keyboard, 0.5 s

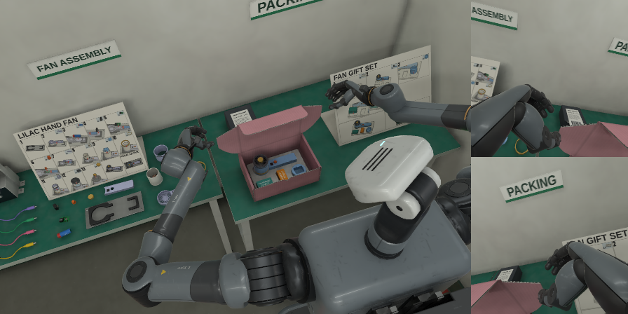R 246 990 925, -76 65 2, 3 0 100, 38, tips 16 20 123, 26 74 125, 6 74 125, -15 74 121. L -201 980 778, 60 66 44, 58 2 -82, 37, tips 17 -20 123, 26 -74 124, 6 -74 124, -15 -75 121. Base. Camera 2004, -8 81 58, 99 10 0

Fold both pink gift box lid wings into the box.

R> x1 L> f1 w3 q1 l1
